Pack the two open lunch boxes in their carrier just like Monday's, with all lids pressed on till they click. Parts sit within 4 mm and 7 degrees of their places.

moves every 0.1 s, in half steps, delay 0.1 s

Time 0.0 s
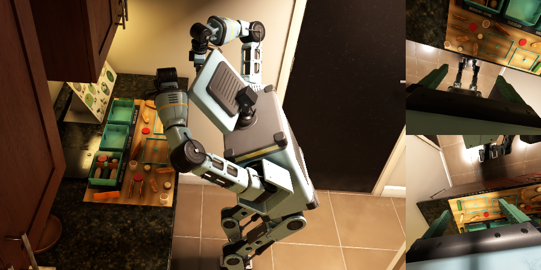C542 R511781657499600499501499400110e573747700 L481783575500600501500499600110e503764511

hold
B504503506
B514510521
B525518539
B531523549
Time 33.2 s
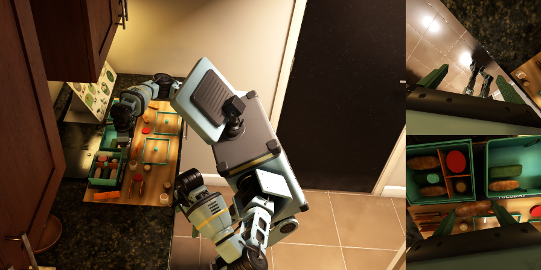C542 R428841599501600499493501600079e472799661 L505812476500600500450500587110e551791425

R407502594500516500500
R415506587501514502500
R437514561503510501500
R462518535503506501500
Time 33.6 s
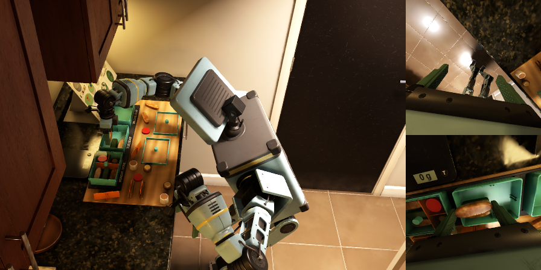C542 R411843617501600499503501600079e472800662 L505812476500600500450500587110e551791425

R483512513
hold
hold
R500500500
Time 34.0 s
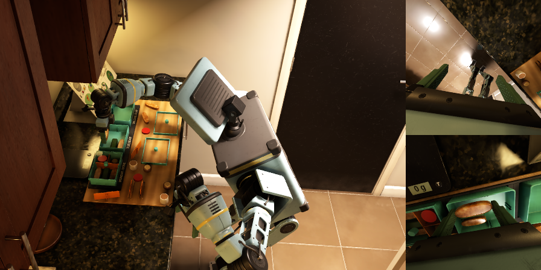C542 R409844619501600500504500600079e472801662 L505812476500600500450500587110e551791425

R500502500
R502512499498502501500
R504526499500504500500
R502544499500504500500
R500554500
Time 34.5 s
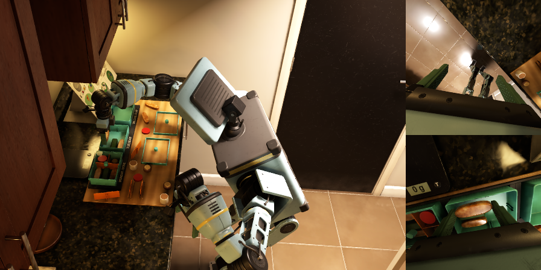C542 R409848619500600500506500600079e472803663 L505812476500600500450500587110e551791425

R500544500e502512506
R500526500
R500510500
hold
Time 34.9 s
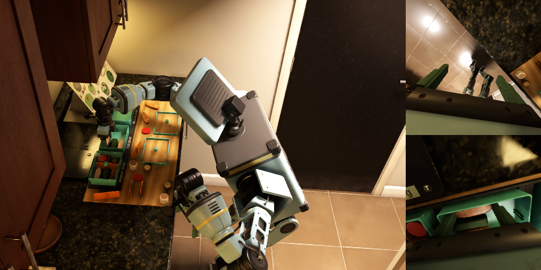C542 R409856619500600500507500600079e472805664 L505812476500600500450500587110e551791425

hold
hold
R500500500500500500510
R500500500500500500507
hold
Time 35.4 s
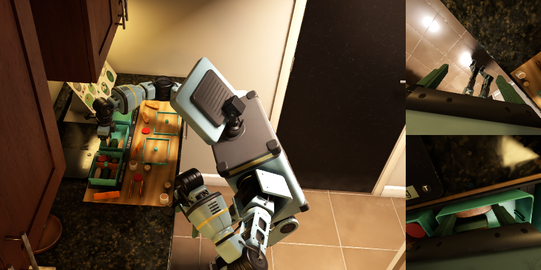C542 R409856619500600500507500600088e472805664 L505812476500600500450500587110e551791425

hold
R500496500496500500500
R500490500485500501500
R500486500479500501500
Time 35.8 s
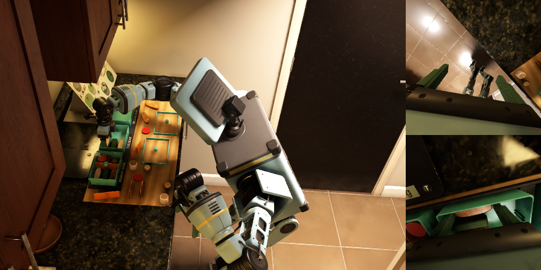C542 R409856619500600495507505600086e473806665 L505812476500600500450500587110e551791425

R501486497479500501500
R500490494483500500495
R499496492
R500500489498500501493
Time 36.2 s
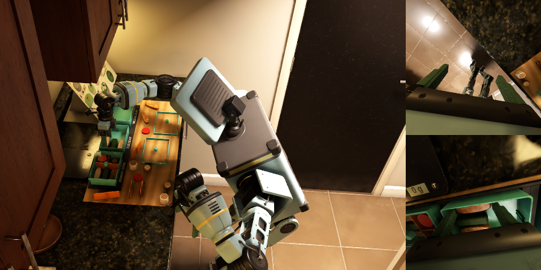C542 R409853618500599484507516598081e474807668 L505812476500600500450500587110e551791425

R500500489
R500500494500500500500
hold
hold
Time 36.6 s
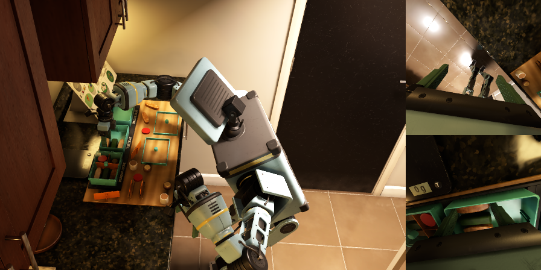C542 R409853617499599484507516598074e474807667 L505812476500600500450500587110e551791425

R501490502
R501478504
R500460504
R504450499500500500496
R524456483502500499500
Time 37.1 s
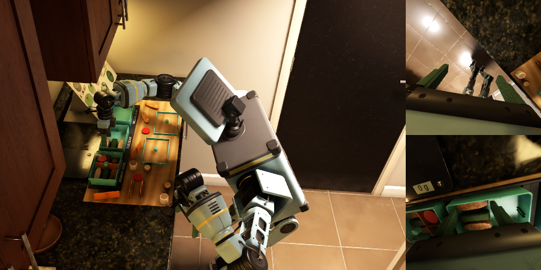C542 R409847617499599483507517598074e474804667 L505812476500600500450500587110e551791425

R549472465506500500490
R574484447508498499500
R591494435508498499494
R599500427508498499500
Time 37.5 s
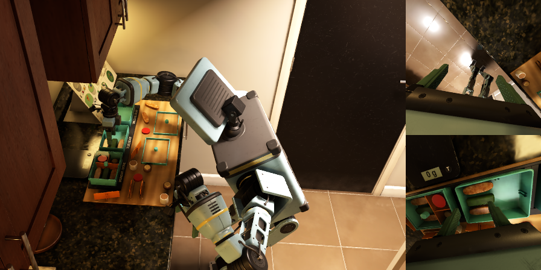C542 R421842608499599488506512599058e475801669 L505812476500600500450500587110e551791425

R603500426510498498494
R603502426510498498500e488482474
R599504427510498498495
R592512432508498499500
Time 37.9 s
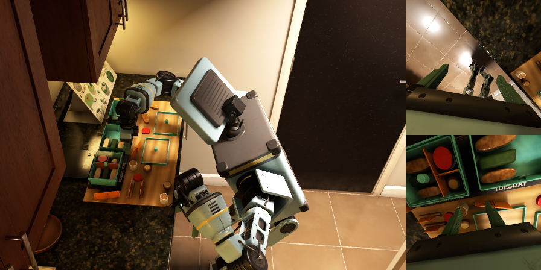C542 R443842592499600495505505600047e473799664 L505812476500600500450500587110e550791425

R580522441508498497500
R554530461
R527528480502500499500
R509518495
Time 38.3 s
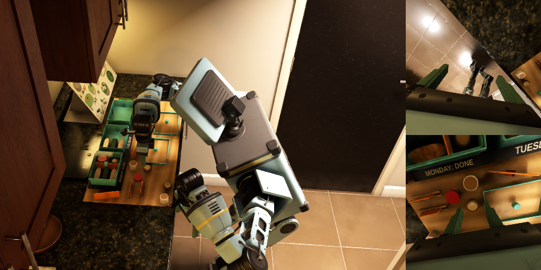C542 R457846581500600500504500600047e470800657 L505812476500600500450500587110e550791425

hold
hold
hold
R497518499
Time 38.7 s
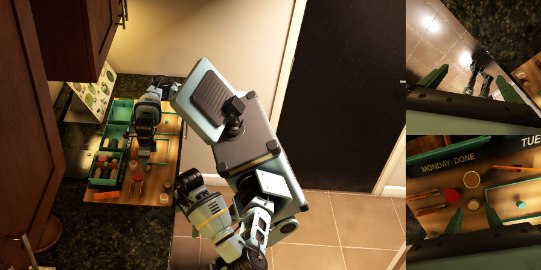C542 R458848581500600500504500600047e470800657 L505812476500600500450500587110e550791425

R497534499
R500538500
R500530500
R500518500
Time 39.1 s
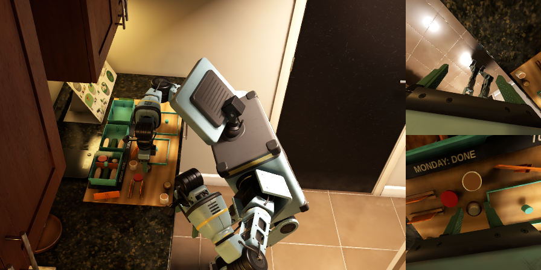C542 R457855581500600500504500600047e470804657 L505812476500600500450500587110e550791425

hold
hold
R500500500500500500497
hold
R500500500500500500497
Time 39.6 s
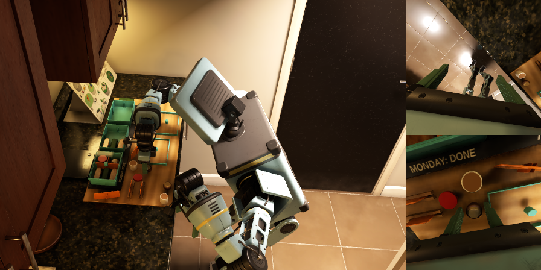C542 R457856581500600500504500600044e470804657 L505812476500600500450500587110e550791425

hold
R500500500500500500497
hold
R500500500500500500497
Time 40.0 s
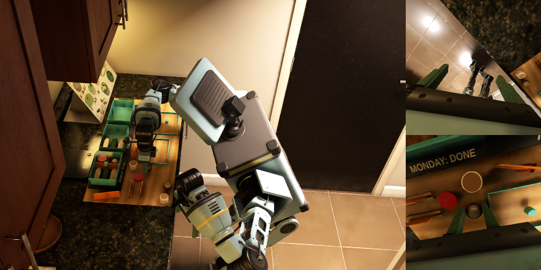C542 R457856581500600500504500600038e470804657 L505812476500600500450500587110e550791425

hold
hold
hold
R500488500
R500474500
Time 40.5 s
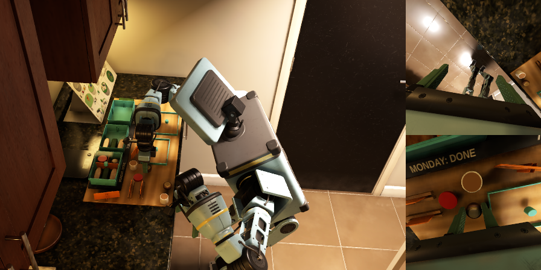C542 R457856581500600500504500600036e470804657 L505812476500600500450500587110e550791425

R500454500
R498438505500498500500
R485436523500492500500
R470446547500482500500
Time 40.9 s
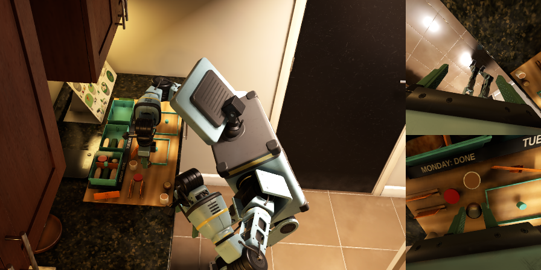C542 R457845582500600500502500600036e471799658 L505812476500600500450500587110e550791425

R451466576500472500500e524490553
R437484596500466500500e531496561
R432496604502462499500
R430496605500460500500
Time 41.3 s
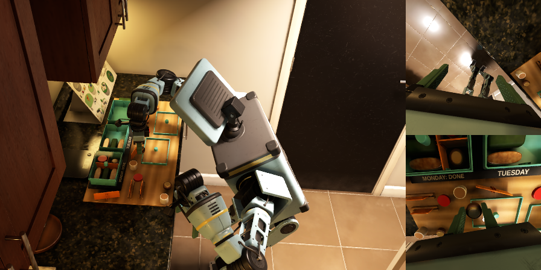C542 R446838599500600499482501598036e476798670 L505812476500600500450500587110e551790425

R432506604500460500500
R429500603501462502500
R436504598500464500500
R443508587500466500500
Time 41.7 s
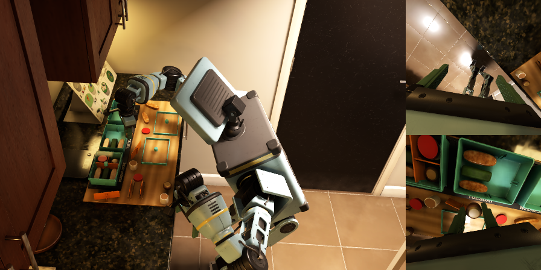C542 R431839621501600499455501589036e482801679 L505812476500600500450500587110e551790425

R459512562501476502500
R476514534501486502500
R490510514
hold
